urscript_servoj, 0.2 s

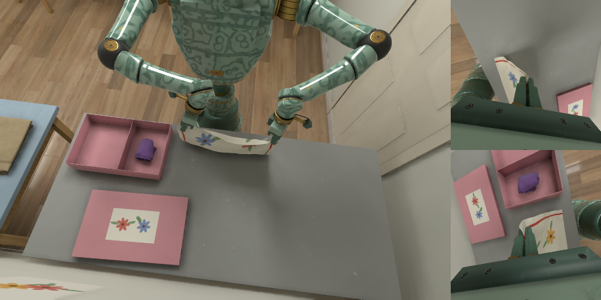R joints 85 16 -103 101 111 -120 41, 415 -93 279, 18 -35 -92, -98 0 -19, 2. L joints 102 55 -122 117 94 -73 150, 419 264 282, 19 -1 -98, 88 -43 17, 3. Torso joints 499. Base. Camera 881 88 1112, -43 -1 -90, -12 99 5
servoj([1.4873, 0.2744, -1.7902, 1.7685, 1.9337, -2.1027, 0.7163]) # right
rq_move(251) # right
servoj([1.7886, 0.9638, -2.1264, 2.0476, 1.6479, -1.2658, 2.6258]) # left
rq_move(247) # left
set_torso([0.499])
set_base([0.000, 0.000, 0.0000])

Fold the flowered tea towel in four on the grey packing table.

servoj([1.4285, 0.2580, -1.7808, 1.6758, 1.7706, -2.0625, 0.6540]) # right
rq_move(255) # right
servoj([1.7134, 0.9284, -2.1034, 1.9622, 1.5080, -1.1803, 2.6171]) # left
rq_move(243) # left
set_base([0.000, 0.000, 0.0003])
